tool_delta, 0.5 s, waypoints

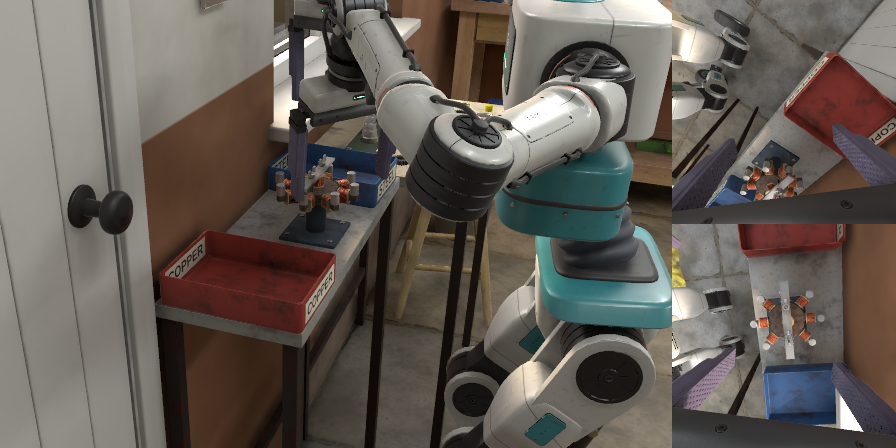R 7 382 1250, 1 100 0, -86 1 52, 128. L 22 427 1008, -4 97 25, -88 8 -46, 128. Base. Camera 619, 2 44 90, 100 -4 0

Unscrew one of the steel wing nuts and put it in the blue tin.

R515507510499501537500 L501500500500500500500 B500500500
